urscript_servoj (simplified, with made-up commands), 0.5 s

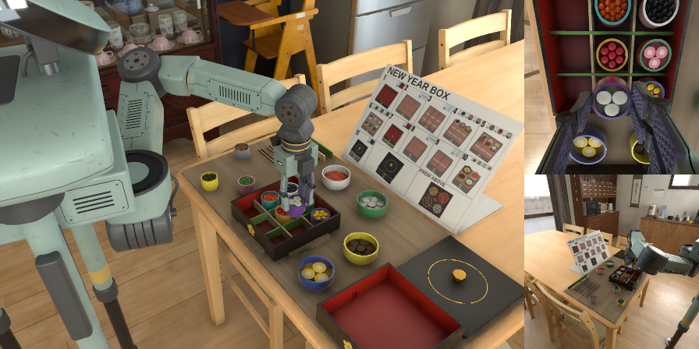R joints -83 109 78 129 68 86 -151, 571 87 832, 1 1 -100, 97 23 1, 45. Torso joints 543. Base. Camera 241 -670 1523, 25 76 -60, 94 -34 -3
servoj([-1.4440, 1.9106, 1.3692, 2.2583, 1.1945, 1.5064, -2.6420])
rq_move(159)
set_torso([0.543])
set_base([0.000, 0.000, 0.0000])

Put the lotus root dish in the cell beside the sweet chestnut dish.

servoj([-1.3959, 1.9098, 1.3953, 2.2663, 1.2099, 1.4797, -2.6914])
rq_move(175)
set_base([0.000, 0.000, 0.0001])
